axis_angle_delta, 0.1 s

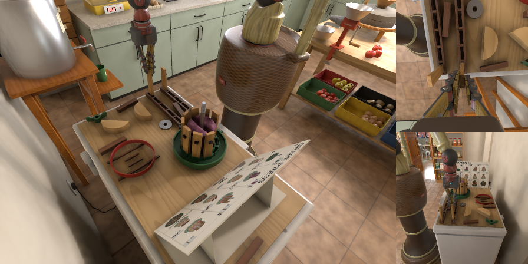R 531 -121 179, 0 0 -100, 98 21 0, 11. Base. Camera 746 709 674, -35 -58 -73, -88 46 6

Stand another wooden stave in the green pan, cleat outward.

position: -2.4 3.8 1.0; rotation: 0.01 0.01 -1.00 5.5; gripper: 0.0
base: 0.0 0.0 0.0
